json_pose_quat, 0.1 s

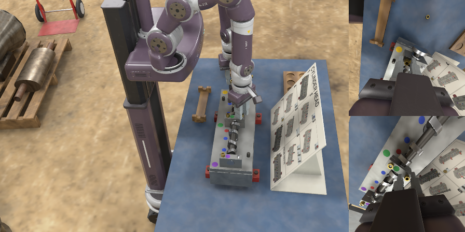R 325 -243 189, 0 1 -100, 63 77 1, 22. L 272 -48 188, 0 0 -100, 97 24 0, 21. Base. Camera 386 -1273 1196, -22 69 -69, 98 19 -12
{"right": {"position": [0.325, -0.243, 0.189], "rotation": [0.000, 0.336, 0.942, 0.003], "gripper": 0.022}, "left": {"position": [0.272, -0.048, 0.188], "rotation": [0.001, 0.618, 0.786, 0.001], "gripper": 0.021}, "base": [0.000, 0.000, 0.000]}

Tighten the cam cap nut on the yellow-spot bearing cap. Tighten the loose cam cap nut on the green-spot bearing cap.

{"right": {"rotation": [0.003, 0.280, 0.960, 0.001], "gripper": 0.010}, "left": {"position": [0.273, -0.049, 0.188], "rotation": [0.000, 0.567, 0.824, 0.001], "gripper": 0.010}}
